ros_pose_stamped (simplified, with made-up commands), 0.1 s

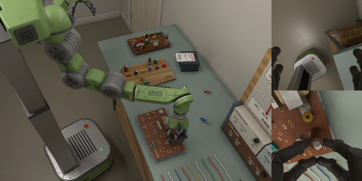R 373 -613 67, -16 -19 -97, 80 -61 -2, 19, tips 19 -17 147, 18 18 146, -18 7 143, -18 -7 143. L 441 446 191, 0 0 -100, 80 -60 0, 126, tips 18 74 147, 18 -74 147, -18 -74 147, -18 74 147. Base. Camera -102 -962 1124, 36 52 -77, 82 -58 -1
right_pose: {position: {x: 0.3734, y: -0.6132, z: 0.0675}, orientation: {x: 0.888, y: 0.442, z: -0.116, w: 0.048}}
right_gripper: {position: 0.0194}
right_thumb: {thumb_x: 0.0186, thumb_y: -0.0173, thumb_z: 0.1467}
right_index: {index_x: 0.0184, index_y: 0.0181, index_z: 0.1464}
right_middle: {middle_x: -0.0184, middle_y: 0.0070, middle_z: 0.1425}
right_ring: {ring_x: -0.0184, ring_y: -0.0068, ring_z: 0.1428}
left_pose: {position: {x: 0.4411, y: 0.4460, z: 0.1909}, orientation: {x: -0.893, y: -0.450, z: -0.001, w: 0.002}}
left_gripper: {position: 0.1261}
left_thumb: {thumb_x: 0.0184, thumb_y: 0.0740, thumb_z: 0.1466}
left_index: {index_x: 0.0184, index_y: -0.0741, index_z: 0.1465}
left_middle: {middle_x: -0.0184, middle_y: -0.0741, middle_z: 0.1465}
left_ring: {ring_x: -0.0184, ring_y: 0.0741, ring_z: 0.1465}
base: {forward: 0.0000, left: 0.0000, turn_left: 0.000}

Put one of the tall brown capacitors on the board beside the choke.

right_pose: {position: {x: 0.3732, y: -0.6131, z: 0.0676}, orientation: {x: 0.888, y: 0.442, z: -0.115, w: 0.049}}
right_gripper: {position: 0.0049}
right_thumb: {thumb_x: 0.0186, thumb_y: -0.0095, thumb_z: 0.1441}
right_index: {index_x: 0.0184, index_y: 0.0071, index_z: 0.1428}
right_middle: {middle_x: -0.0184, middle_y: 0.0055, middle_z: 0.1420}
right_ring: {ring_x: -0.0184, ring_y: -0.0054, ring_z: 0.1425}
left_pose: {position: {x: 0.4409, y: 0.4461, z: 0.1909}, orientation: {x: -0.893, y: -0.450, z: -0.001, w: 0.001}}
base: {forward: 0.0001, left: 0.0000, turn_left: 0.000}
